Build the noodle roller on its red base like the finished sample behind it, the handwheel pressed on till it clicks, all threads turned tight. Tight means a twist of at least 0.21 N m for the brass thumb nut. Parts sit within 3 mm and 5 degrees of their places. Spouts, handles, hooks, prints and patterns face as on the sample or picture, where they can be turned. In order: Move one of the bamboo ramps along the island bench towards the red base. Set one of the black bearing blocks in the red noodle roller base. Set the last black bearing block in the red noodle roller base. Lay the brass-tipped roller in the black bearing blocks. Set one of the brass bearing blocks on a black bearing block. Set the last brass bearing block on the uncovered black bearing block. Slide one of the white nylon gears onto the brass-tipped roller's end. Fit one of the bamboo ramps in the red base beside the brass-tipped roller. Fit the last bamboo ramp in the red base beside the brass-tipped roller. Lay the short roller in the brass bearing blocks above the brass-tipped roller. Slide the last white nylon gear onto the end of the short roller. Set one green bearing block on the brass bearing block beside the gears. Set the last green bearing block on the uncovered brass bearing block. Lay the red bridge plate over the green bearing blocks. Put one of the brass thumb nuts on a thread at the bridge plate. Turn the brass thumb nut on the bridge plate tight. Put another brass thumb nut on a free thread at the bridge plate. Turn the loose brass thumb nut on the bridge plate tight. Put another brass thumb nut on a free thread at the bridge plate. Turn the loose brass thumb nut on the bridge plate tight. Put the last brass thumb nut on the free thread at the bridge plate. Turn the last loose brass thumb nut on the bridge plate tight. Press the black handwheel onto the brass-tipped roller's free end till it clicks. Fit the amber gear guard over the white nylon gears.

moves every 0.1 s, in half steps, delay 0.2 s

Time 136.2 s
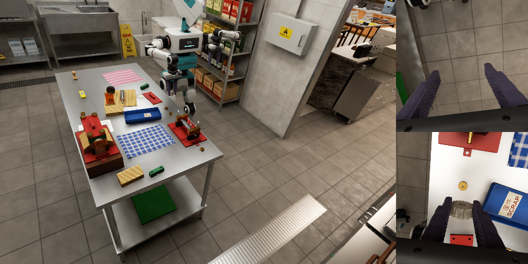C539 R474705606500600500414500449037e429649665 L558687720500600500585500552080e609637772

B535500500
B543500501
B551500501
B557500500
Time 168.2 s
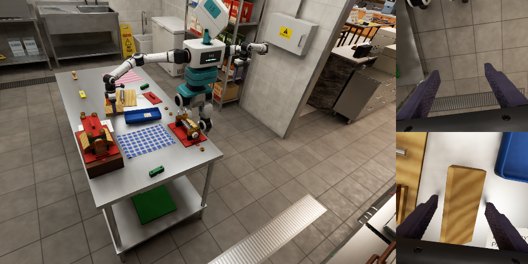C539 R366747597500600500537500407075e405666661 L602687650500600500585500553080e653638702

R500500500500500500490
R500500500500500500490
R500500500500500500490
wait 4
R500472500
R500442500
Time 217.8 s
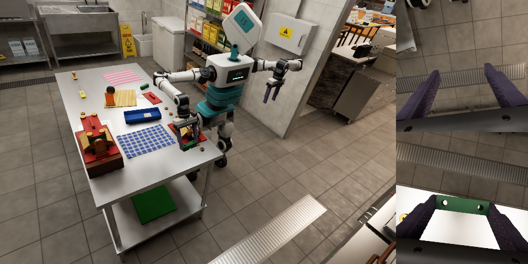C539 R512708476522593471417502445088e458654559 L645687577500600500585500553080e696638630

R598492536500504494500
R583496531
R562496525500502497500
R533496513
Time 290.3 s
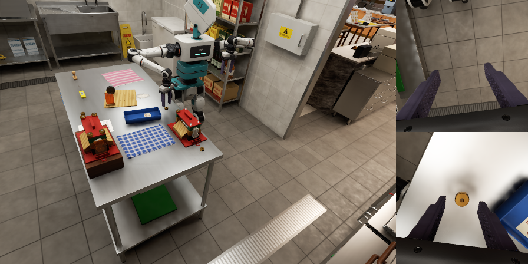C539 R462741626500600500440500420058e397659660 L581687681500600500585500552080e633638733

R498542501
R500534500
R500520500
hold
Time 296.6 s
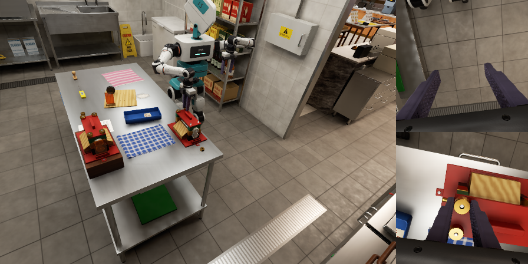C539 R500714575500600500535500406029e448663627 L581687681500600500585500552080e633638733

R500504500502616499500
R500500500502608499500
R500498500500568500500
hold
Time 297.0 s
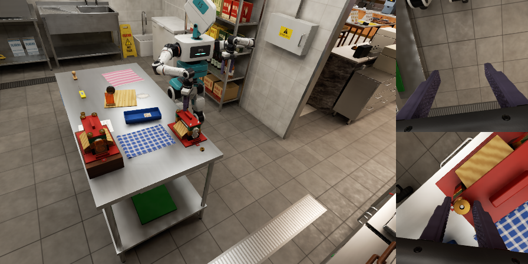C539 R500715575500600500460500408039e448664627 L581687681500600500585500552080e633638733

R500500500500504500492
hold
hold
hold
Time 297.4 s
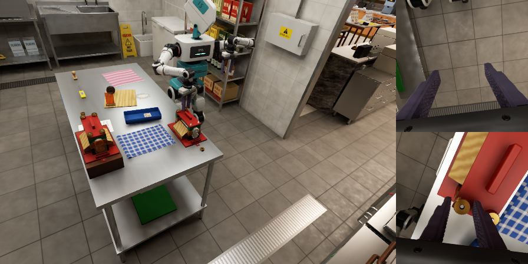C539 R500714576500600500434500425039e448665627 L581687681500600500585500552080e633638733

hold
R512500484
R523500472
R522500483
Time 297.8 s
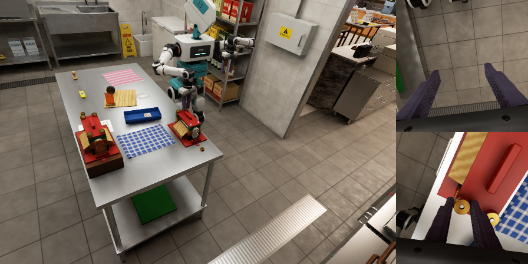C539 R501715574500600500434500425031e450664626 L581687681500600500585500552080e633638733

R511500504
R488500526
R468500539
R461500540500500500500
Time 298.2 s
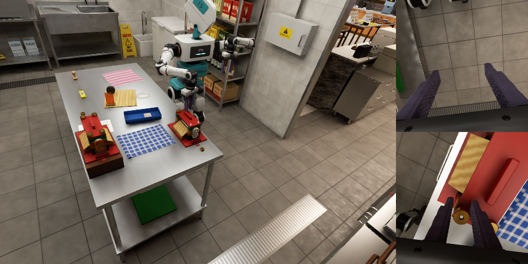C539 R503715574500600499434499425032e451664626 L582687681500600500585500552080e633638733

R467500526
R486500499
R509502474503502500500
R534502462
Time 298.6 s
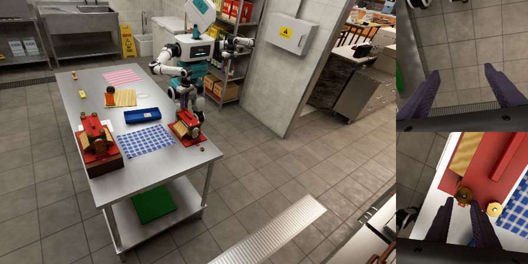C539 R496715579500600499434499425031e442666628 L581687681500600500585500552080e633638733

R541500459
R530500476
R513500502
R488500526
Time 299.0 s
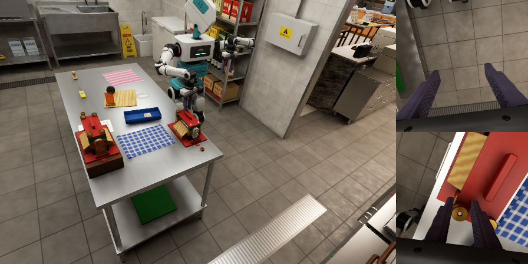C539 R504715572500600500434500425031e454664626 L582687681500600500585500552080e633638733

R468500539
R462500539
R468500528502500499500
R487500498
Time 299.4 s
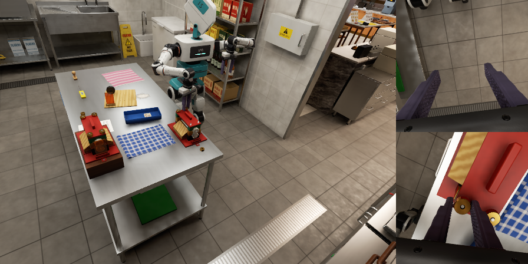C539 R498715578500600499434499425031e444666627 L581687681500600500585500552080e633638733

R510502472
R531500462
R539500460498502501500
R530500476498504501500
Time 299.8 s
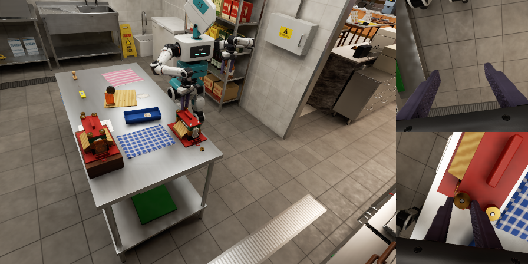C539 R500715575500600500434501425032e448665627 L582687681500600500585500552080e633638733

R514502501
R490500525
R468500539
R462498542
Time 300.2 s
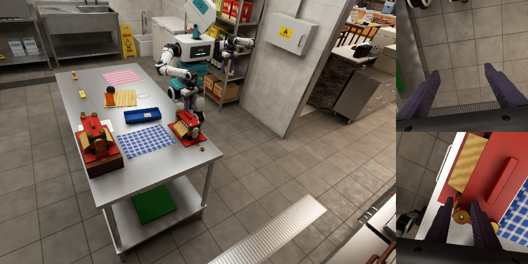C539 R503715574500600499432499426032e451665626 L582687681500600500585500552080e633638733

R468498528
R487500498
R509502474
R531500462
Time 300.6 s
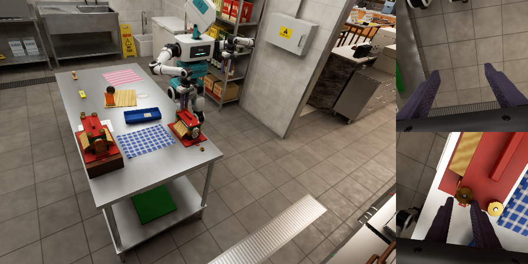C539 R496715579500600499432499426031e442666628 L581687681500600500585500552080e633638733

R540500457
R531500475497504500500
R514502501
R488500526
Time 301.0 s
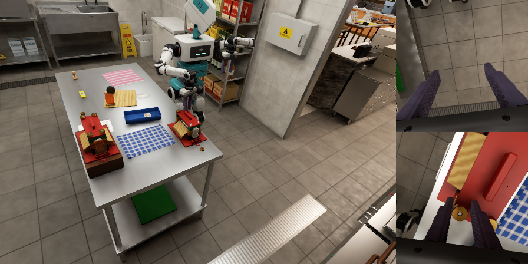C539 R504715572500600500432500427031e454664626 L582687681500600500585500552080e633638733

R468500539
R462498542
R468498528
R489500499
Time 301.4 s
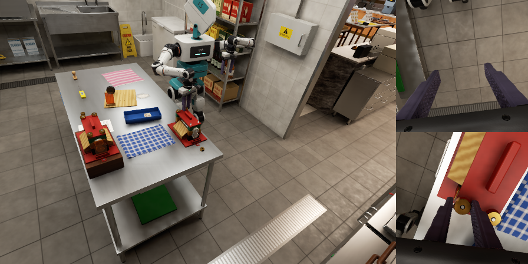C539 R498715578500600499432499427031e444666628 L581687681500600500585500552080e633638733

R509502474
R531500462
R538500458498502501500
R531500475
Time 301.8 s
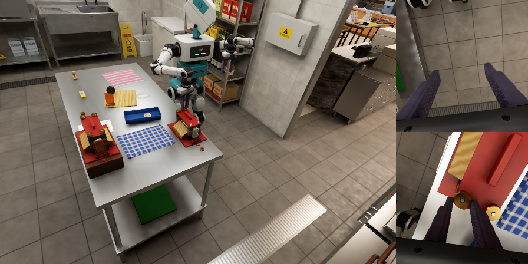C539 R499715576501600500432500427032e445666627 L581687681500600500585500552080e633638733

R514500501498502501500
R488500526
R472500538
R479500534
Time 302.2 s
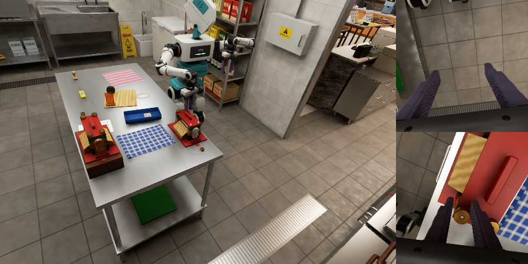C539 R504715573500600499431499428032e453664626 L582687681500600500585500552080e633638733

R496500520
hold
hold
R491500514
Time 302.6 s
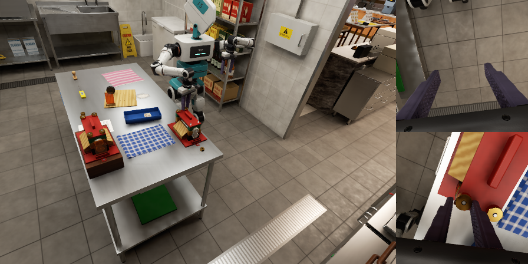C539 R499715577499600499431499428032e446666627 L581687681500600500585500552080e633638733

R478500517
R489500499502500499500
R509500474
R532500461
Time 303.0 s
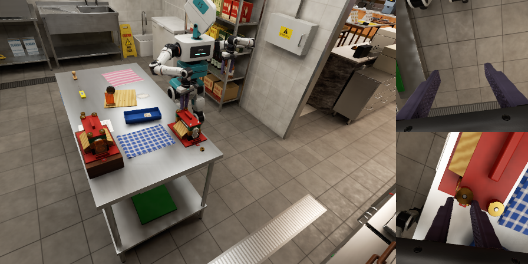C539 R496715578500600499431499428031e443666628 L581687681500600500585500552080e633638733

R540500457
R529500475
R514500501
R490500528499502498500
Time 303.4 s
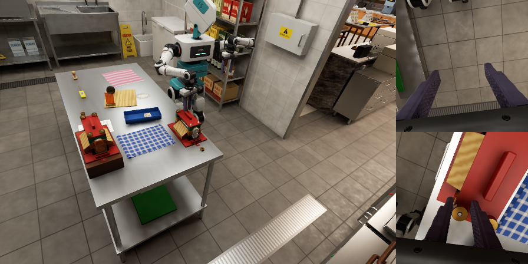C539 R504715572500600500431500428031e454664626 L582687681500600500585500552080e633638733

R469500541
R462500542
R470500529
R489500499501500502500
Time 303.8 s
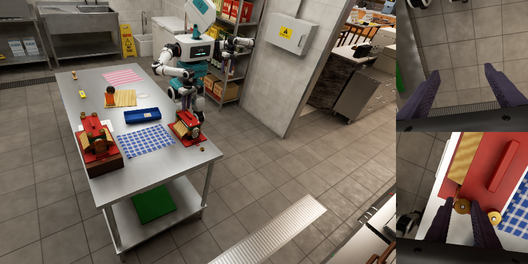C539 R498715578501600499430500429031e444666628 L581687681500600500585500552080e633638733

R507500472
R529502461
R538500458
R529500475
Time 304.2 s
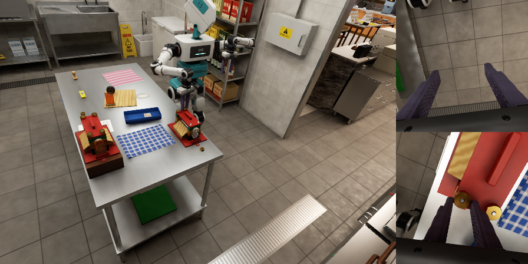C539 R500715575500600500431500428032e448665627 L582687681500600500585500552080e633638733

R516500500497502500500
R491500526
R469500541500502500500
R463500543
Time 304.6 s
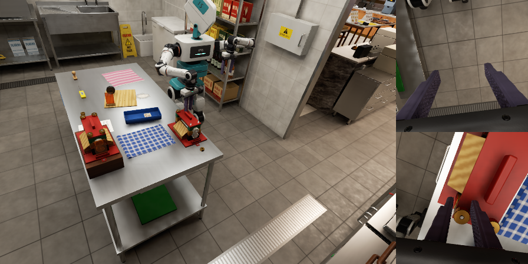C539 R503715574500600498429499429032e451665626 L582687680500600500585500552080e633638733

R470500529
R487500501
R509500474
R529500461
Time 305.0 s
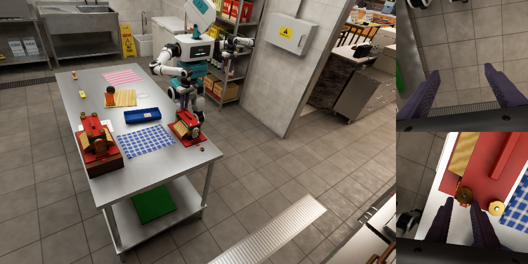C539 R497715579500600499429499429031e443666628 L581687681500600500585500552080e633638733

R538500458
R529500475
R514500501
R491500526499502498500
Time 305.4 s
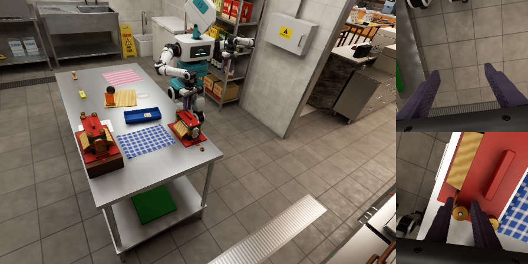C539 R504715572500600500429500429031e454664626 L582687681500600500585500552080e633638733

R470500542
R465500545
R470500529503500500500
R490500501
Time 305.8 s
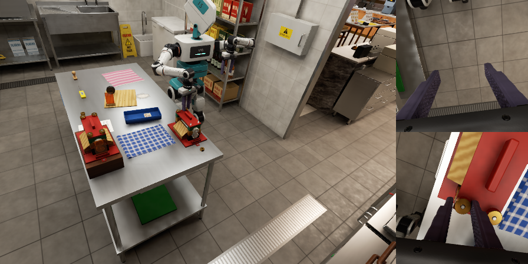C539 R498715578500600499428499430032e444666628 L581687681500600500585500552080e633638733

R509500474
R529502461
R537500457
R529500475
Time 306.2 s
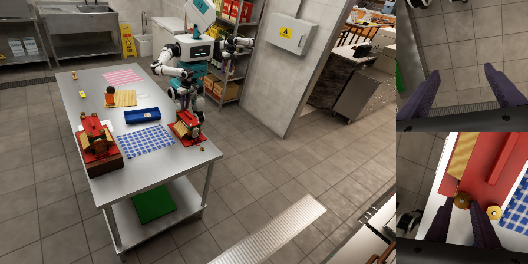C539 R500715575500600501429501430032e449665627 L582687681500600500585500552080e633638733

R514500498497502500500
R491502526
R470500542
R462502547
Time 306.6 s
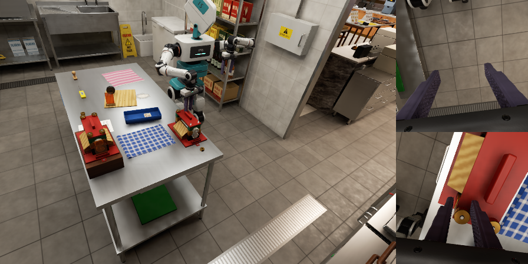C539 R503715573500600498428499430032e451665626 L582687680500600500585500552080e633638733

R465500536
R486498505503502500500
R506500476
R518502478
